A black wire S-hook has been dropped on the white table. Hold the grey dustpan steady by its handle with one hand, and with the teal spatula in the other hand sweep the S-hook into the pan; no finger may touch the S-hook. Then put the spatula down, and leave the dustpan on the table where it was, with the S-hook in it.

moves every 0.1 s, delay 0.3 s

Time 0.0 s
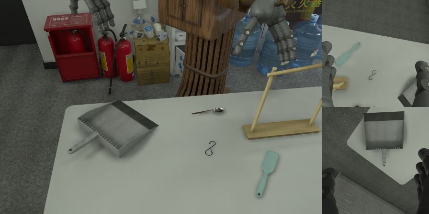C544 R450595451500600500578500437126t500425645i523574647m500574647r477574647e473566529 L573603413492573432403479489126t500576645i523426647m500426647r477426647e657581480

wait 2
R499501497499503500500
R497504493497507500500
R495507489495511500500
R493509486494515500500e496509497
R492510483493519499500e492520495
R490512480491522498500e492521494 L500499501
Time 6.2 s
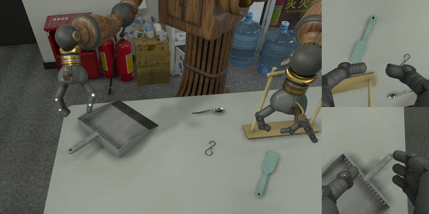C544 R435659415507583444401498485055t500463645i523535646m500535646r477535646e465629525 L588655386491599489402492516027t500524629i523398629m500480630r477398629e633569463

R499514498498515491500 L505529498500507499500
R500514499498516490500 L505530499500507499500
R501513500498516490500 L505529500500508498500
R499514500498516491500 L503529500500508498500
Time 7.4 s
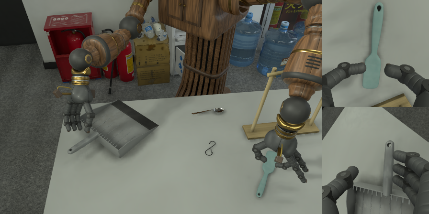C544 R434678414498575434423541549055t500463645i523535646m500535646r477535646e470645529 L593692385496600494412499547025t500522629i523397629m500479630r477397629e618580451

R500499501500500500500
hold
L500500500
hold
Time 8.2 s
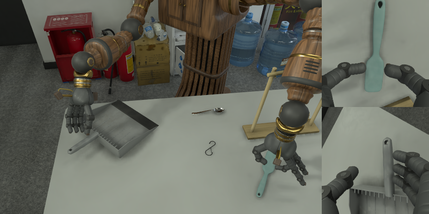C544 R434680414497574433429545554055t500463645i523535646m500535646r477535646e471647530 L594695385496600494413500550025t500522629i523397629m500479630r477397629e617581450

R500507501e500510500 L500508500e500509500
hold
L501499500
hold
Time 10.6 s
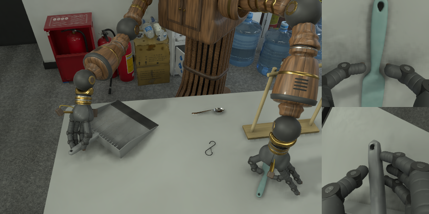C544 R431695408494572431429546554029t500479645i523516647m500525647r477516647e468645528 L593706383499600497413500549025t500522629i523397629m500479630r477397629e608590447

Ri500492498m500494499r500493498 L499499501
Rt500511496
hold
R500499501
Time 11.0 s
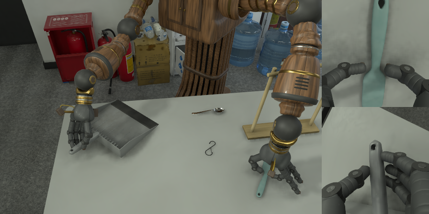C544 R432695408493572431429546554023t500483644i523517646m500524646r477517646e468646528 L593706384499600497413500550025t500522629i523397629m500479630r477397629e609590447

L501501500
R501499500 L502502500
L501503500
L501504501
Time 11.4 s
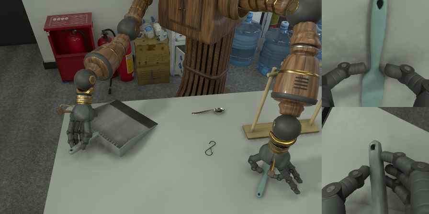C544 R431695409493572431429546554023t500483644i523517646m500523646r477516646e468646528 L593706384499600497413500550025t500522629i523397629m500479630r477397629e609590447

L500504501
R500498501 L500503501
L500503500
L501504500
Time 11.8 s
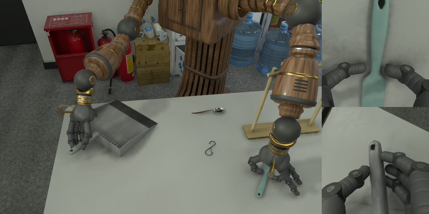C544 R431695408493572431429546554023t500483644i523517646m500523646r477516646e468646528 L593708384499600497413500550025t500522629i523397629m500479630r477397629e608591446

R501500499 L501504500t500501501m500500501
R500500500500500500500 L500500500
L501500500
Lt500501501
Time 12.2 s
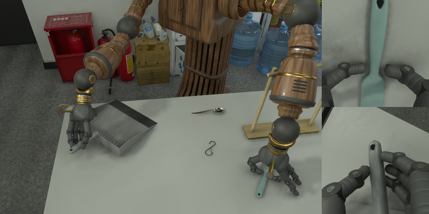C544 R431694409493572431429546554023t500483644i523517646m500523646r477516646e468645528 L593708384499600497413500550025t500522628i523397629m500479630r477397629e607591446

R500499500 Lm500499501
R500499501 L499501501
hold
L500501501t500498501m500502501
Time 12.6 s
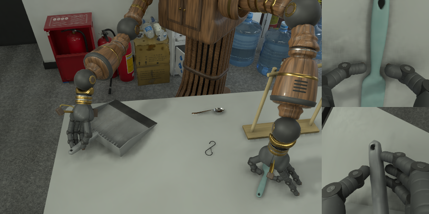C544 R431695408493572431429546554023t500483644i523517646m500523646r477516646e468645528 L593708384499600497413500549025t500523629i523397629m500480630r477397629e608591446

Lt500495500m500505500
R500499500
L501502500t500496500m500505500
Lt500497500m500505500
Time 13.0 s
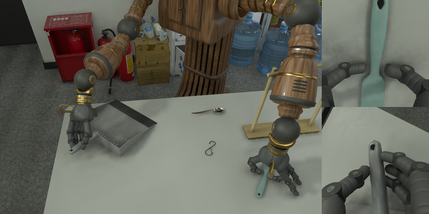C544 R431695409493572431429546554023t500483644i523517646m500523646r477516646e468646528 L593708384499600497413500550024t500522629i523397629m500480631r477397629e608591446

hold
Lt500497500m500505500
Lt500497501m500504501
Lt500501500m500501500
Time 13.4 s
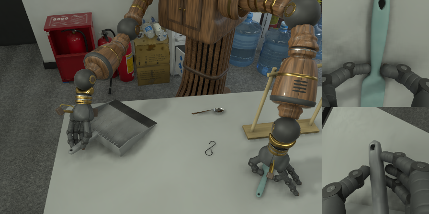C544 R431694409493572431429546554023t500483644i523516646m500523646r477516646e468646528 L593708384499600497413500550013t500517629i523397629m500486630r477397629e607591446

Lt500498498i500504503m500504497r500504503
L500502501t500495496i500506505m500509494r500506505
Lt500494497i500506505m500510494r500506505
L499501501i500506505m500508496r500506505
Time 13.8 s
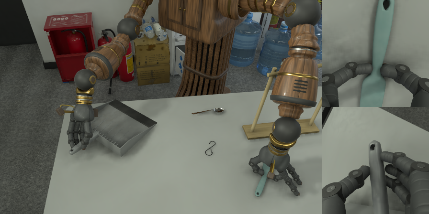C544 R432694408493572431429546554023t500483644i523516646m500523646r477516646e468646528 L593708384499600497413500549010t500517629i523397629m500489630r477397629e608591446

Lt500497500i500506505m500504499r500506505
Lt500498500i500506505m500503500r500506505
L500502501501500501500r500506505
Li500504503m500504498r500506505
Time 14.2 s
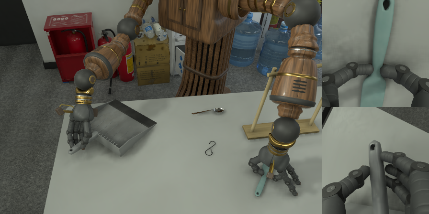C544 R431694408493572431429546554023t500483644i523516646m500523646r477516646e468646528 L593708384499600497413501550008t500516628i523402633m500490629r477400631e607591446

Li500501501r500505504
Lr500503502
R501499499
R501500499
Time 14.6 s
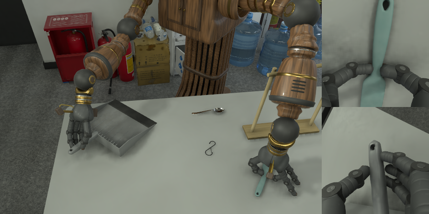C544 R431695409493572431429546554023t500483644i523516646m500523646r477516646e468646528 L593708383500600497413502549008t500516628i523403634m500490630r477401633e607591446

R502500499 Lr500506504
hold
hold
R500499500t500510496i500492497m500494498
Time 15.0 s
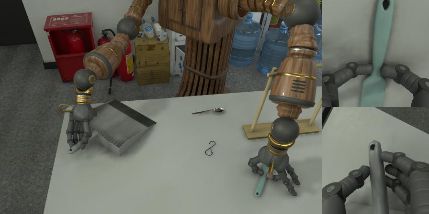C544 R431695409493572430429546554023t500483644i523516646m500523646r477516646e468645528 L593708383500600497413501550008t500516628i523402634m500490630r477401632e607591446

hold
hold
L500501502
Rt500508497i500494498m500495499r500495498 L500499502r500504503
Rr500496498 L501493501t500497499
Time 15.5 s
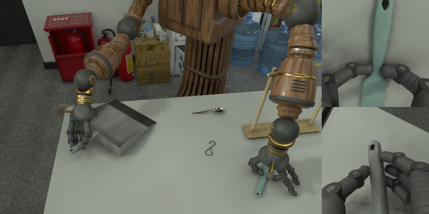C544 R431694408493572431429546554022t500483644i523516646m500523646r477516646e468645528 L593708383500600497413502550008t500516628i523403634m500490630r477402633e607591446

Rt500507498i500495498m500496499r500497499 L500486501r500504503
R500498501500501500500t500506498 L496477502500498501500i500501501r500504503
L491471504500496502500m500505498r500504503
Rm500497499 L481468507500491503500t500496498i500502501r500504503
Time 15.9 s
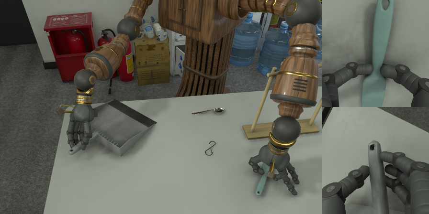C544 R431695408493572431429545554023t500483645i523516646m500523646r477516646e468646528 L593706383499600497413501550008t500516629i523403634m500490630r477405635e608590446

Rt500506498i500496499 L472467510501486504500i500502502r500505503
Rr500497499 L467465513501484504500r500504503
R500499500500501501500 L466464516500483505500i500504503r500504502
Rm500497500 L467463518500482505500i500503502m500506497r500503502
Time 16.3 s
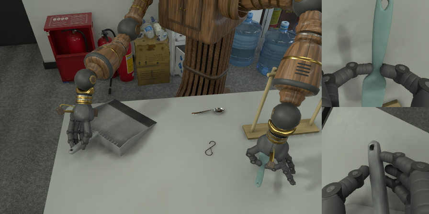C544 R431694408492572431430545555023t500483645i523516646m500523646r477516646e468646528 L587694386496600497409498541008t500515628i523405636m500490630r477409638e613584450

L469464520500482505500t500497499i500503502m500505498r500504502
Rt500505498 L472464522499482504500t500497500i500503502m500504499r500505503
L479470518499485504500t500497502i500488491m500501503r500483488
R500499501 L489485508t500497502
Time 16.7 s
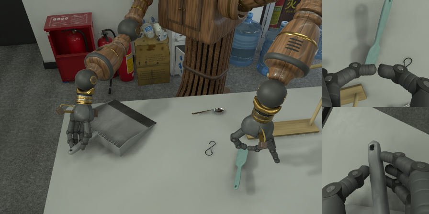C544 R431694408491572431430545555023t500483645i523516646m500523646r477516646e469646528 L572679392491599495402491515000t500512627i523409638m500494628r477414641e615573454

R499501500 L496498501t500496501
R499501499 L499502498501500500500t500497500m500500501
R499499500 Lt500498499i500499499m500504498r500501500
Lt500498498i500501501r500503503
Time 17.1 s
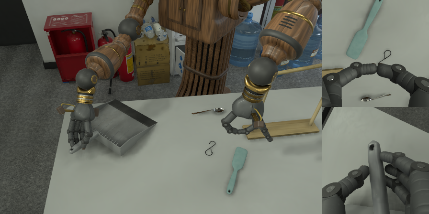C544 R432694409491571431430545555023t500482645i523516646m500523646r477516646e469647528 L565669398487599492401487499000t500510629i523400632m500495631r477401632e617566460

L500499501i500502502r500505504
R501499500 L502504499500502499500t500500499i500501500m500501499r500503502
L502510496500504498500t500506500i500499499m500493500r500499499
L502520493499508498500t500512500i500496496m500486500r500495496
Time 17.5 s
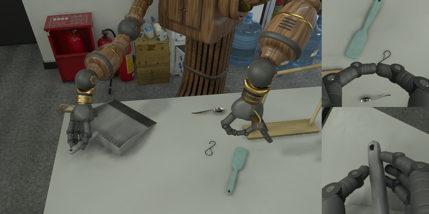C544 R431694408491572431430545555023t500482645i523516646m500523646r477516646e469646528 L564669398487599492401487499000t500509629i523401632m500495631r477400631e616566459

L503529490499513496500t500512500m500485500r500495496
L504535488499515495500
L504537486499516495500
L504537487499516495500
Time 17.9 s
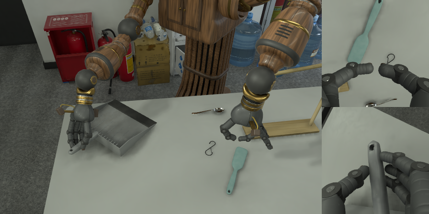C544 R431694408491572431430545555023t500482645i523516646m500523646r477516646e469646528 L565676395490599493401490508011t500516629i523399631m500487631r477399630e613567457

L504536488498515495500
L503532490498512497500
L502526494499508498500
L502520497
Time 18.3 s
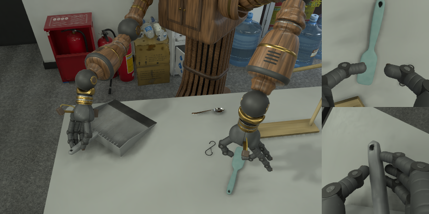C544 R431695408491572431430545555023t500482645i523516646m500523646r477516646e469646528 L567692389496600494405498532025t500522629i523398629m500479631r477398629e600575450

L501515499
L500510501
L500506501
R500499500 L500503500
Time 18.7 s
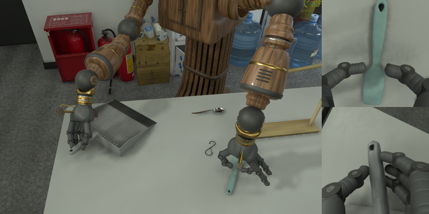C544 R431695408491572431430545555023t500482645i523516646m500523646r477516646e469646528 L568703387498600493409501541026t500523629i523398629m500479631r477397629e593583446

R500499500 L501501500
R501499500 L502500500
hold
hold
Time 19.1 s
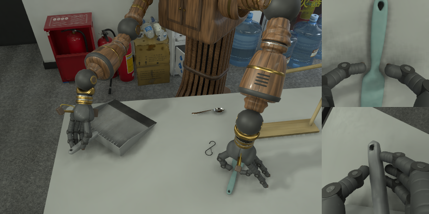C544 R431695408491572431430545555023t500482645i523516646m500523646r477516646e469646528 L567706387498600493409501541026t500523629i523398629m500479631r477397629e591585446

hold
R499499501 L498499500500501500500
L497500500
hold
L500499500
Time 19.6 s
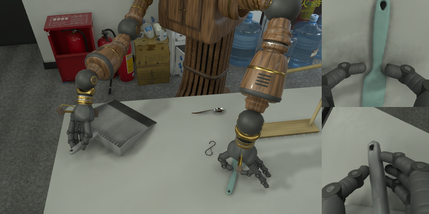C544 R432694408491572431430545555023t500482645i523516646m500523646r477516646e469646528 L568706387498600493409501541026t500523629i523398629m500479631r477397629e591585445

hold
hold
L500500500
L500503500
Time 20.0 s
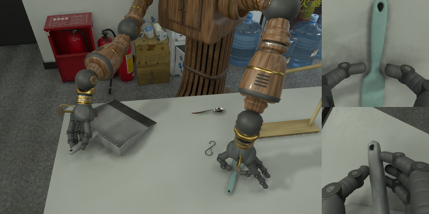C544 R431694408491572431430545555023t500482645i523516646m500523646r477516646e469646528 L567706387498600493409501542026t500523629i523398629m500479631r477397629e590585445

L500505501
L500505501
L500503500
L500503500
L500504501
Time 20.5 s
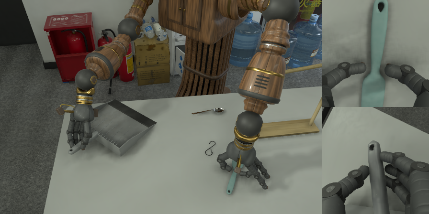C544 R431694408491572431430545555023t500482645i523516646m500523646r477516646e469646528 L567707387498600493409501542026t500523629i523398629m500479631r477397629e590586445

L500505501
L501505501
L501500500
hold
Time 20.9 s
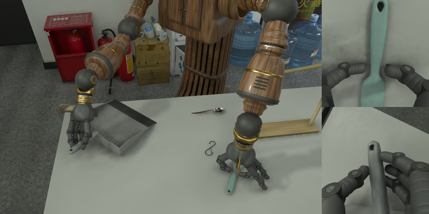C544 R431694408491572431430545555023t500482645i523516646m500523646r477516646e469646528 L567708387498600493409501541025t500522628i523398629m500479630r477397629e589587445

hold
Lt500501502
hold
Lm500499501
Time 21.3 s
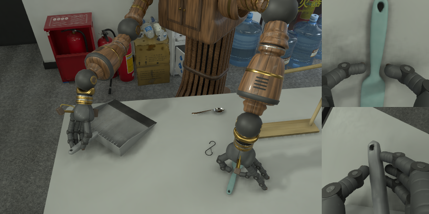C544 R431695408491572431430545555023t500482645i523516646m500523646r477516646e469646528 L567708386498600493409501541025t500522628i523398629m500479630r477397629e589587445

Lt500496501m500505501
L501501501m500505500
Lt500496500m500505500
Lt500497500m500505500
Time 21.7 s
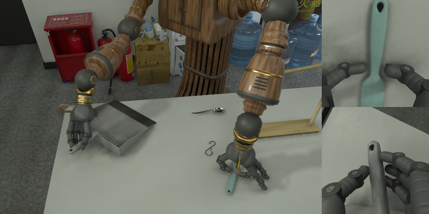C544 R431694408491572431430545555023t500482645i523516646m500523646r477516646e469646528 L567708386498600493409501541025t500522629i523398629m500479630r477397629e589587445

L498502500t500497500m500505500
Lm500505500
Lt500497500m500505500
Lt500501500m500502499
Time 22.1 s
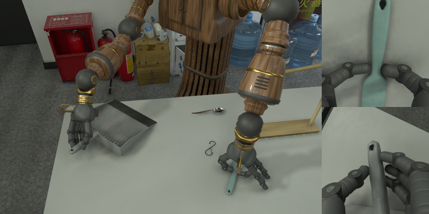C544 R432694408491572431430545555023t500482645i523516646m500523646r477516646e469646528 L568708387498600493409501541015t500518629i523398629m500485630r477397629e590587445

Lt500499499i500503503m500504498r500504503
Li500504503r500506505
R502500499 L502501500t500498499i500505504m500505498r500506505
Li500506504
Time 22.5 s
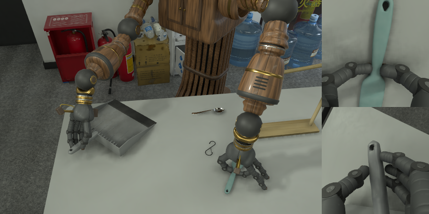C544 R431694408491572431430545555023t500482645i523516646m500523646r477516646e469646528 L567708387498600493409501542010t500516628i523398629m500488630r477397629e589587445

R501499500 Lr500506505
hold
hold
L500499501
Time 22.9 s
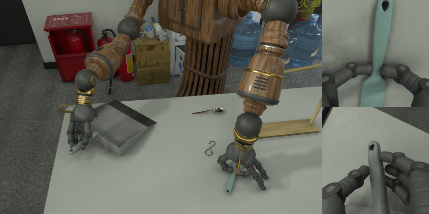C544 R431695408491572431430545555023t500482645i523516646m500523646r477516646e469646528 L567708386499600493409502542009t500516628i523403633m500489630r477400632e589587445

R500500500 L499496501
R501499500 L501493501
R501499500 L501491501
L501490500
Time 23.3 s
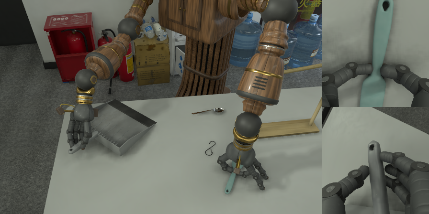C544 R431694409491572431430545555023t500482645i523516646m500523646r477516646e469646528 L567708387499600493409502542009t500516628i523405634m500489630r477401632e589587445

L501490500t500496499i500501501m500505498r500502501
L500489500r500502501
L499490500t500495498i500502502m500506497r500503502
R499499501 L499494501t500495498i500503503m500507497r500505503
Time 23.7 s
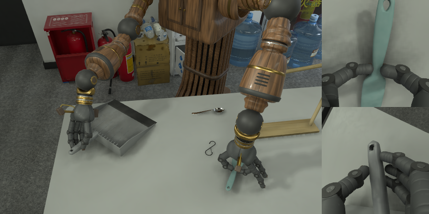C544 R431694408491572431430545555023t500482645i523516646m500523646r477516646e469646528 L568705387498600493409501541008t500516628i523405635m500490630r477405636e591585446

Lt500494497i500504503m500508496r500506504
Li500507504m500509496r500506504
L500499500t500493497i500507504m500510495r500506503
L501499501t500492496i500507504m500511494
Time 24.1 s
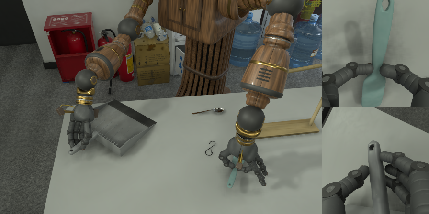C544 R431695408491572431430545555023t500482645i523516646m500523646r477516646e469646528 L567701387498600493409501541008t500515629i523407636m500490630r477409638e592583446

L501498501i500506503m500512493r500504502
Ri500497499m500496499 L499498501i500506503r500504502
L498498500
Lt500492495i500504502r500504502
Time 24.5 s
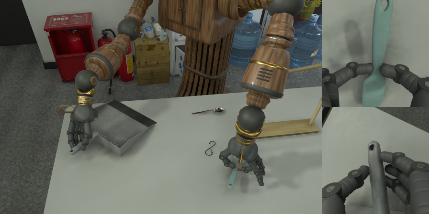C544 R432695408491572431430545555023t500482645i523516646m500523646r477516646e469646528 L568701387498600493409501541007t500515629i523414641m500490630r477416642e593582447

R501498501 L500499500
hold
hold
L500495502500499500500
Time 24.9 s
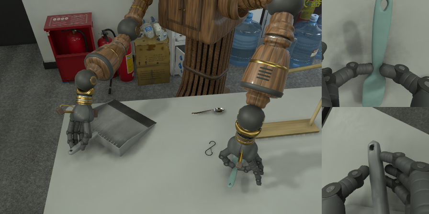C544 R431695408491572431430545555023t500482645i523516646m500523646r477516646e469646528 L567701387498600493409501542007t500515629i523420644m500490630r477420644e593582447

R502499500 L499488504500498500500
L493480508500494502500
L486474513500490503500
L481470520500486504500
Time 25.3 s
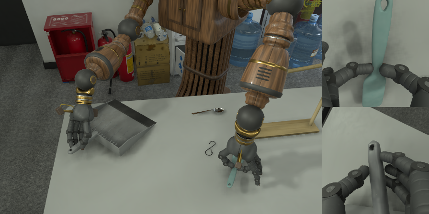C544 R431695409491572431430545556023t500482645i523516646m500523646r477516646e469647528 L567700387498600493409501541007t500515629i523422645m500490630r477422645e593582447

L477467525501484505500
L477466527501483505500
L478467528501483505500
L480468529501483506500
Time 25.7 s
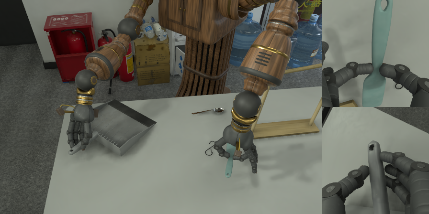C544 R431695408491572431430545555023t500482645i523516646m500523646r477516646e469646528 L561690392495600492404498528007t500515629i523422645m500490630r477422645e596573450

L482469530500483506500
L484470530500483506500
L486471529500483506500
L489473528500483506500
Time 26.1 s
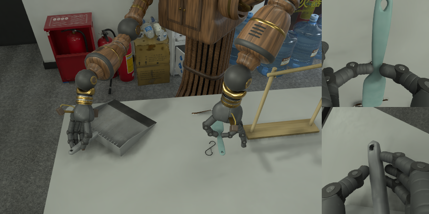C544 R431695408491572431430545555023t500482645i523516646m500523646r477516646e469646528 L551676404489599491401490503007t500515629i523422645m500490630r477422645e600561457

R500499500 L490474528500483506500
L491476527500483507500
L492477525500484507500
L493479524500484508500
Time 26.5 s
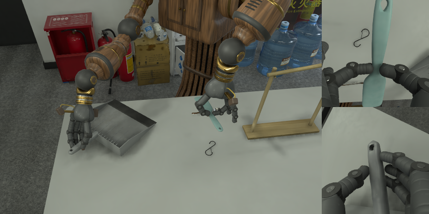C544 R431695408491572431430545555023t500482645i523516646m500523646r477516646e469646528 L545663416484598486404481478007t500515629i523422645m500490630r477422645e606552466

L493480523500484509500
L493482522500485510500
L493483520500485510500
L492483519501486511500
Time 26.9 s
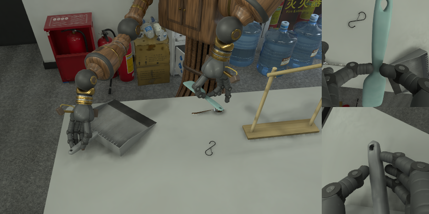C544 R431695408491572431430545555023t500482645i523516646m500523646r477516646e469646528 L541653427477596481415471455007t500515629i523422645m500490630r477422645e613546474

L491484518501486511500
L491485518502487512500
L491485518502487513500
L491485517503488514500
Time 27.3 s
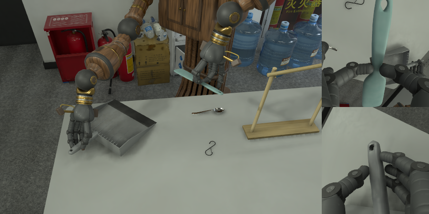C544 R431695408491572431430545555023t500482645i523516646m500523646r477516646e469646528 L537646436468591475433459438007t500515629i523422645m500490630r477422645e620544481

L491487516504490513500
L493490513503493510500
L495493509502496506500
L498497504501498503500
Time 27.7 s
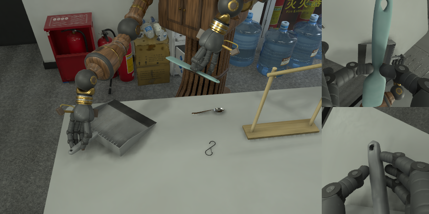C544 R431695408491572431430545555023t500482645i523516646m500523646r477516646e469646528 L533639444457585470455450426007t500515629i523422645m500490630r477422645e626543486

L500499501
hold
hold
hold
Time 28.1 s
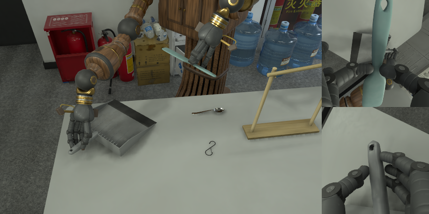C544 R431694408491572431430545555023t500482645i523516646m500523646r477516646e469646528 L530636447450581469466449421007t500515629i523422645m500490630r477422645e629543488

hold
L500500500
hold
hold
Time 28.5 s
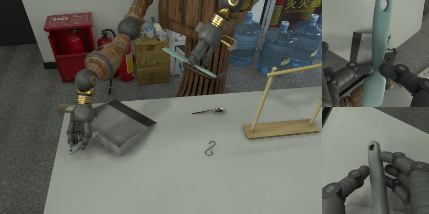C544 R431695408491572431430545555023t500482645i523516646m500523646r477516646e469646528 L530636447450581469466449421007t500515629i523422645m500490630r477422645e629544488

hold
hold
hold
R499499501 L498499502502498501500t500491494m500512494
